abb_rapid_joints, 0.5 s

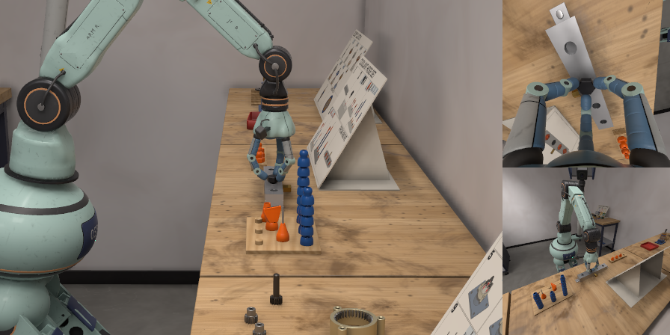R joints 3 22 102 1 47 -132, 468 -20 914, -1 0 -100, -63 78 1, 25, tips 0 -21 145, 19 10 145, -17 9 144. Torso joints 234. Base. Camera 405 -1854 1410, 1 97 -25, 100 -1 0
MoveAbsJ [2.5,22.0,101.9,0.9,47.1,-132.0], vmax, fine, tool0;
g_MoveTo 25.3;
Set_thumb [0.0,-21.3,144.7];
Set_index [18.7,10.2,144.6];
Set_middle [-16.9,9.4,144.3];
Set_torso [234.2];
Set_base [0.0,0.0,0.0];

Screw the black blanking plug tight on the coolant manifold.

MoveAbsJ [2.6,22.0,101.9,1.0,47.1,-128.4], vmax, fine, tool0;
g_MoveTo 8.7;
Set_thumb [0.0,-7.5,138.9];
Set_index [0.1,0.0,134.4];
Set_middle [0.6,-0.1,134.8];
Set_base [0.0,0.1,0.0];
